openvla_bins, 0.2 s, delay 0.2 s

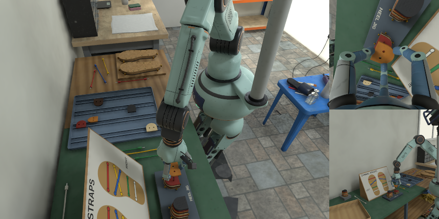R 24 204 784, 0 74 67, -99 11 -12, 44, tips 0 -32 146, 27 15 146, -23 13 146. Base. Camera 797, 0 -73 -69

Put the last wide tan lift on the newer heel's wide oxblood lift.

127 133 133 128 132 130 52 128 128 128 128 128 128 128 128 128 128 128 128
